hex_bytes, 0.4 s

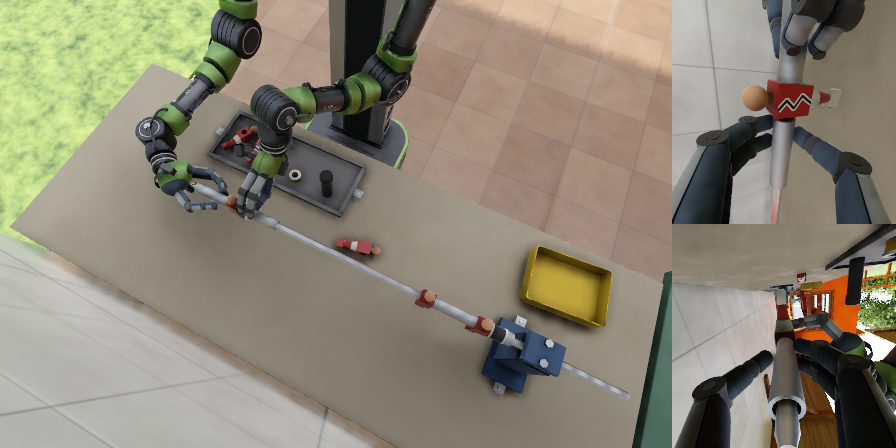R -282 762 350, 89 0 -45, 45 0 89, 22, tips 0 -21 145, 12 18 147, -12 18 147. L -198 758 316, -40 47 -79, 21 88 42, 17, tips 0 16 144, 12 -18 145, -12 -18 146. Base. Camera 889, -1 94 35, 100 1 0

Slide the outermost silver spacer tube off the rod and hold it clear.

800800800800800800FE18007FA8018007B88018007EF7F7800800800800800800FC0800800800800800800800800800800800800
